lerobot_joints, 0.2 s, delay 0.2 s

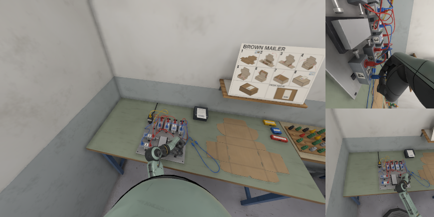R joints -18 -12 121 -55 -81 4, 465 -87 78, -4 -75 -66, 99 -12 7, 0, tips 18 50 124, 25 64 129, 8 52 81, -13 49 72. Torso joints 714. Base. Head 7 46. Camera 106 8 835, 69 8 -72, 11 -99 0
{"j1.pos": -17.7, "j2.pos": -12.2, "j3.pos": 120.7, "j4.pos": -54.9, "j5.pos": -80.8, "j6.pos": 3.8, "grip.pos": 0, "thumb_x.pos": 17.8, "thumb_y.pos": 49.9, "thumb_z.pos": 123.7, "index_x.pos": 25.2, "index_y.pos": 63.6, "index_z.pos": 129.1, "middle_x.pos": 8.3, "middle_y.pos": 52.4, "middle_z.pos": 80.6, "ring_x.pos": -13.5, "ring_y.pos": 48.8, "ring_z.pos": 72.0, "t1.pos": 713.6, "forward.pos": 0.0, "left.pos": 0.0, "turn_left.pos": 0.0, "pan.pos": 6.6, "tilt.pos": 45.9}

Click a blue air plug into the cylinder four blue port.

{"j1.pos": -17.7, "j2.pos": -12.1, "j3.pos": 118.7, "j4.pos": -55.1, "j5.pos": -80.4, "j6.pos": 4.2, "grip.pos": 0, "thumb_x.pos": 25.4, "thumb_y.pos": 67.9, "thumb_z.pos": 114.5, "index_x.pos": 30.1, "index_y.pos": 42.0, "index_z.pos": 114.8, "middle_x.pos": 8.3, "middle_y.pos": 53.4, "middle_z.pos": 76.3, "ring_x.pos": -13.5, "ring_y.pos": 50.4, "ring_z.pos": 68.1, "t1.pos": 712.2, "forward.pos": 0.1, "left.pos": 0.0, "turn_left.pos": 0.0, "pan.pos": 6.6, "tilt.pos": 46.0}
